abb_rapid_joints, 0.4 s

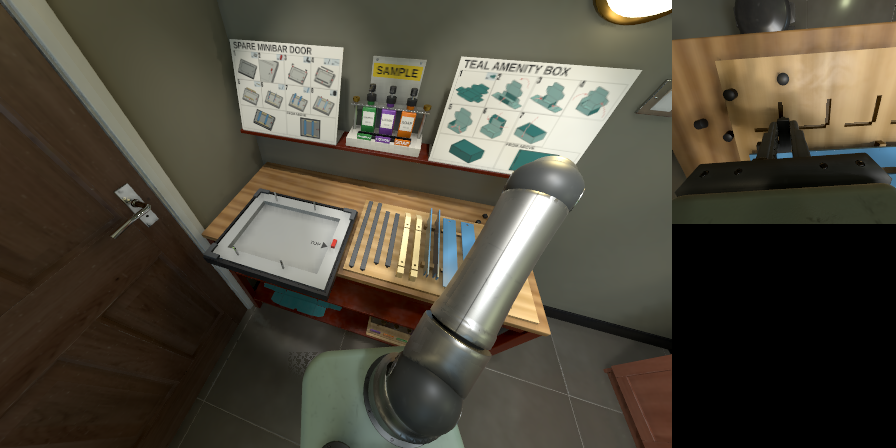R joints 40 51 -12 74 11 56 -125, 469 -469 61, 0 0 -100, -94 34 0, 16. Torso joints 470. Base. Camera 10 145 698, 65 -4 -75, -6 -100 0
MoveAbsJ [40.5,50.6,-12.2,74.0,11.4,56.5,-124.5], vmax, fine, tool0;
g_MoveTo 16.3;
Set_torso [469.5];
Set_base [0.0,0.0,0.0];

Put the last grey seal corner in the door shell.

MoveAbsJ [33.8,36.0,-11.9,94.3,8.7,50.7,-129.8], vmax, fine, tool0;
g_MoveTo 0.3;
Set_base [0.1,-0.1,0.0];
